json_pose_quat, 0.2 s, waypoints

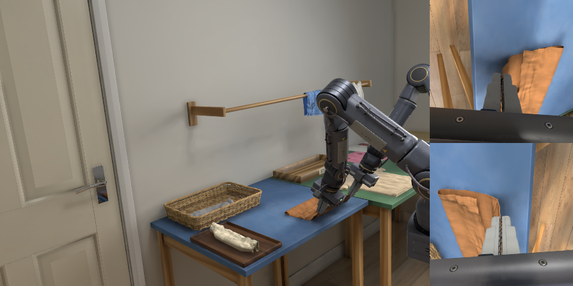R 505 -126 60, 44 16 -88, -89 -1 -45, 2. L 506 99 60, 45 -18 -87, 89 0 46, 2. Base. Camera -285 1241 631, 76 -62 -20, -65 -76 -9
{"right": {"position": [0.505, -0.126, 0.060], "rotation": [0.218, -0.701, 0.670, -0.109], "gripper": 0.002}, "left": {"position": [0.506, 0.099, 0.060], "rotation": [0.227, 0.700, 0.668, 0.107], "gripper": 0.002}, "base": [0.000, 0.000, 0.000]}

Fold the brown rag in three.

{"right": {"position": [0.509, -0.127, 0.062], "rotation": [0.196, -0.701, 0.680, -0.086], "gripper": 0.004}, "left": {"position": [0.509, 0.099, 0.062], "rotation": [0.206, 0.700, 0.678, 0.084], "gripper": 0.004}}
